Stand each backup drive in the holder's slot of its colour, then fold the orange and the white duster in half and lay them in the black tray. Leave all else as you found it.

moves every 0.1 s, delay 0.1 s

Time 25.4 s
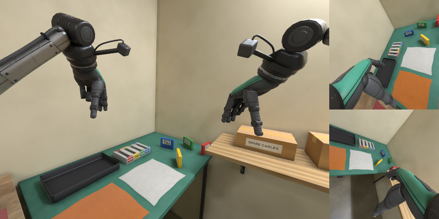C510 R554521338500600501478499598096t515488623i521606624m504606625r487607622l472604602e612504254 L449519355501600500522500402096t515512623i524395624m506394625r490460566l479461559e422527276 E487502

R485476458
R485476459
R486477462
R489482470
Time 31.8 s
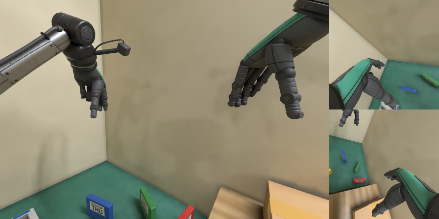C510 R544506310500600500478500598096t515488623i521606624m504606625r487607622l472604602e610499243 L450519355501600500522500403096t515512623i524395624m506394625r490460566l479461559e422526276 E487502

hold
E503505
E514526
E530558
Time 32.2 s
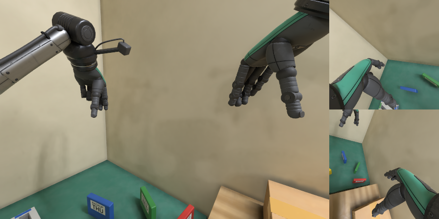C510 R544505310500600500478500598096t515488623i521606624m504606625r487607622l472604602e611499243 L450519356501600500522500402096t515512623i524395624m506394625r490460566l479461559e423526277 E487502

E546590
E556609
E556609
E545588
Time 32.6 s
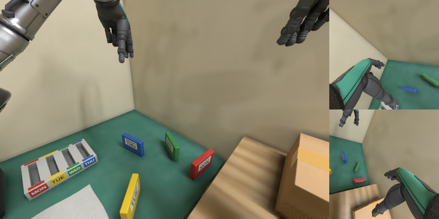C531 R559497301500600500497500600096t515488623i521606624m504606625r487607622l472604602e611490223 L475510364501600500503500400096t515512623i524395624m506394625r490460566l479461559e433518291 E498523

E528555
hold
hold
hold
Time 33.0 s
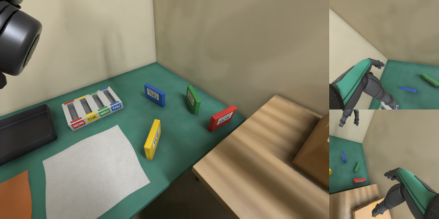C546 R568492296500600500510500600096t515488623i521606624m504606625r487607622l472604602e610485212 L493505368501600500491500400096t515512623i524395624m506394625r490460566l479461559e442513302 E506538

hold
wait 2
L509508495500497499500t500497501i500506501m500503500
L519518489499495497500t500491501i500512501m500509500
L528526484498493496500t500488501i500514501m500512500e503516504
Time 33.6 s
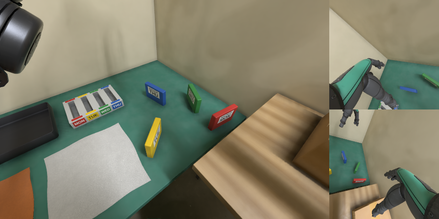C546 R568492296500600500510500600096t515488623i521606624m504606625r487607622l472604602e610485211 L494506368501600500492500400096t515512623i524396625m506394625r490460566l479461559e442513302 E506538

L533531481498491495500t500488500i500512500m500512500e501512503
L536533479498490495500t500489500i500511500m500512500e502510502
L537534479498490495500t500488500i500511500m500512500e504505501
L537534479498490494500t500486500i500510500m500512500e504499500
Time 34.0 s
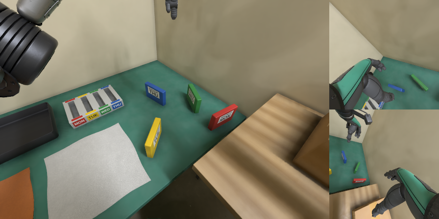C546 R568492296500600500510500600096t515488623i521606624m504606625r487607622l472604602e610485212 L508519360508600498504498400071t515497624i524413626m506409625r490460566l479461559e443519304 E506538

L537533479498489494500t500495500i500505500m500505500e507495499
L536534479498489495500t500496500i500503500m500505500e509492498
L536533479498490495500t500501500m501500500e515495499
L536534480498490494500t500492499i499505499m500504499r500500499l500500499e519503500
